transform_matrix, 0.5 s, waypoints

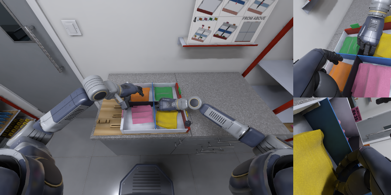R 486 -94 41, 47 19 -86, -8 98 18, 14, tips 15 32 124, 23 61 125, 6 61 125, -10 40 66, -21 39 60. L 444 66 182, 8 -7 -99, -73 67 -11, 96, tips 15 10 123, 24 -104 125, 7 -104 126, -10 -40 66, -21 -39 60. Base. Head 0 52. Camera 109 0 641, 61 0 -79, 0 -100 0
right matrix: -0.880 -0.079 0.468 0.486 0.015 0.981 0.193 -0.094 -0.475 0.177 -0.862 0.041; gripper: 0.014; thumb: 0.015 0.032 0.124; index: 0.023 0.061 0.125; middle: 0.006 0.061 0.125; ring: -0.010 0.040 0.066; little: -0.021 0.039 0.060
left matrix: -0.676 -0.733 0.079 0.444 -0.737 0.672 -0.073 0.066 0.000 -0.108 -0.994 0.182; gripper: 0.096; thumb: 0.015 0.010 0.123; index: 0.024 -0.104 0.125; middle: 0.007 -0.104 0.126; ring: -0.010 -0.040 0.066; little: -0.021 -0.039 0.060
base: 0.000 0.000 0.000
head: 0.000 0.908

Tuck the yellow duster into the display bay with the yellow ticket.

right matrix: -0.880 -0.080 0.468 0.487 0.014 0.981 0.193 -0.092 -0.475 0.177 -0.862 0.035; middle: 0.006 0.062 0.125; little: -0.021 0.039 0.059
left matrix: -0.676 -0.732 0.079 0.445 -0.737 0.672 -0.073 0.066 0.000 -0.108 -0.994 0.183; ring: -0.010 -0.040 0.065
base: 0.000 0.000 0.001
